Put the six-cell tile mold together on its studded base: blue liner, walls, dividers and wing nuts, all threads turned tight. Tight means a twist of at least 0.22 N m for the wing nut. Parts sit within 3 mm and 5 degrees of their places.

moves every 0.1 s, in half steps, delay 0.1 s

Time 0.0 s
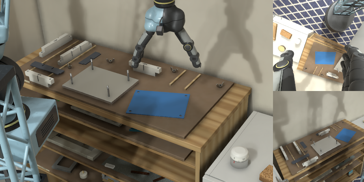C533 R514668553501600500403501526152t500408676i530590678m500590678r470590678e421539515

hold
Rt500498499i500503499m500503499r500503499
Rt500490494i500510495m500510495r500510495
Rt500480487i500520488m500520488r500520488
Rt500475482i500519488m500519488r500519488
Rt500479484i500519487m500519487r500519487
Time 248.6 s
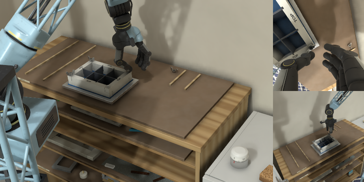C533 R484727651516598507590482541026t500476675i530525678m500526678r470525678e470576565

R471500531t500495501
R483500541t500495501
R502500544e510522520
R517500541
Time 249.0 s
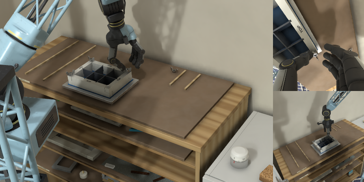C533 R479727657516598507590483541032t500470676i530525678m500526678r470525678e467577570

R535500528
R542500514t500502500
R541500495t500503500
R538500477t500504500
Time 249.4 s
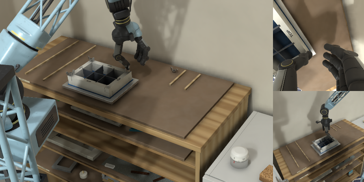C533 R485728662516599507590483541034t500468677i530525678m500526678r470525678e471581572

R525500465t500505499e512492471
R510500457
R493500456
R477500462
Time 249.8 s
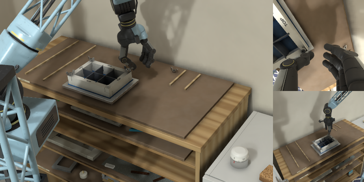C533 R490727655516598507590483540028t500475675i530525678m500526678r470525678e473580567

R463500476
R457500493t500497501
R458502510
R464500526t500496501e492506521
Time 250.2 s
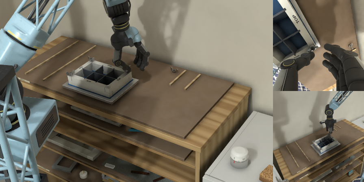C533 R482728651516598507590482540027t500475675i530525678m500526678r470525678e469576566

R478500538t500495501
R496500544
R512500543
R528500534
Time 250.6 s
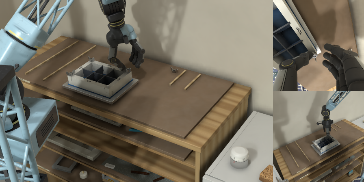C533 R479728659516598507590483541033t500470676i530525678m500526678r470525678e468578571

R538500519
R544500501t500503500e522514489
R539500484t500504499e521506479
R530500468
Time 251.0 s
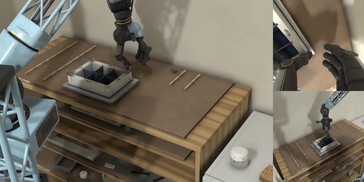C533 R487728662516599507590483541033t500469677i530525678m500526678r470525678e471582571

R517500459t500504499
R500500455
R483500459t500501500
R468502470t500499500
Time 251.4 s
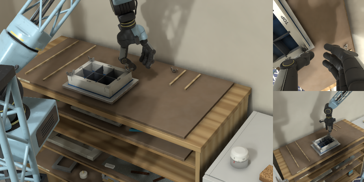C533 R489728654516598507590483540027t500475675i530525678m500526678r470525678e472579566

R460502488
R456502504t500496501e485494513
R462500520
R471500534t500495502
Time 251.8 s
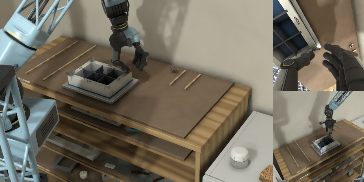C533 R481728652516598507590482541027t500475675i530525678m500526678r470525678e469576566

R484500533t500496501
R493500519t500497501
hold
hold
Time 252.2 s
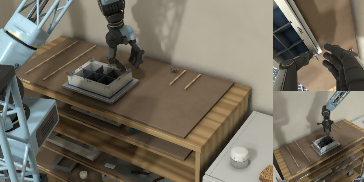C533 R478728657516598507590483541032t500470677i530525678m500526678r470525678e467577570

R501464501t500501500i500498500m500498500r500498500
R508436503500498500500t500502499i500499500m500499500r500499500e494474466
R540440510500488497500t500506498i500498499m500498499r500498499e512490465
R580470518499476496500t500509497i500497499m500496499r500497499e534516475
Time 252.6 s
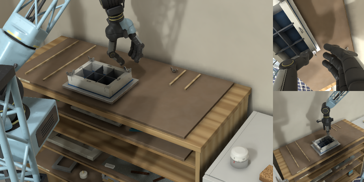C533 R479719657516598508589482542030t500471676i530524678m500524678r470524678e466574567

R608492525498468494500t500502500i500499500m500499500r500499500e548532482
R613498525499466493500t500502501i500498501m500498501r500498501e552542483
R615500524499464490500t500501500i500499500m500499500r500499500e552546486
R616502526501464489500t500500501i500499500m500499500r500499500e549548489
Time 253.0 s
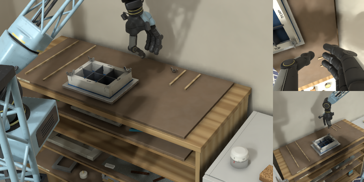C533 R501717662519598510576479561024t500475676i530522678m500522678r470522678e475580563

R612506527501464489500t500501500i500499500m500499500r500499500e546548491
R599514522499466490500t500504499i500498500m500498500r500498500e543550497
R573532516499476493500t500501500i500499500m500499500r500499500e534548505
R545554511500488494500e525544513
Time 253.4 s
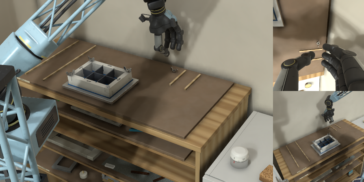C533 R524719667522597514557476579020t500478675i530520678m500521678r470521678e485591561

R521572506i500501500e517542522
R505576503e513538523
R499552501
hold
